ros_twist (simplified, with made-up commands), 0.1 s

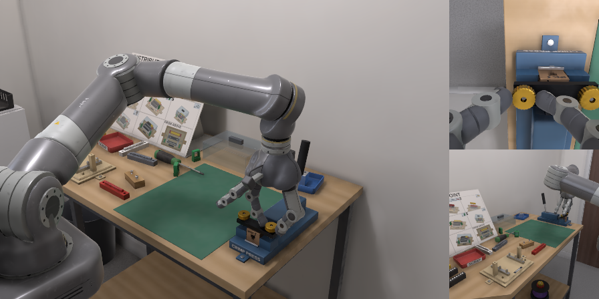R 484 -234 88, 0 0 -100, -2 100 0, 24, tips 0 -25 176, 30 122 159, 0 22 178, -30 123 158. Camera -176 -710 637, 66 62 -42, 68 -73 0

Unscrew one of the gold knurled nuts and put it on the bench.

twist: {linear: {x: -0.001, y: -0.001, z: -0.007}, angular: {x: 0.00, y: 0.00, z: 2.02}}
gripper: {position: 0.008}
thumb: {thumb_x: 0.000, thumb_y: 0.027, thumb_z: -0.007}
index: {index_x: 0.000, index_y: -0.036, index_z: 0.026}
middle: {middle_x: 0.000, middle_y: -0.043, middle_z: -0.015}
ring: {ring_x: 0.000, ring_y: -0.045, ring_z: 0.034}
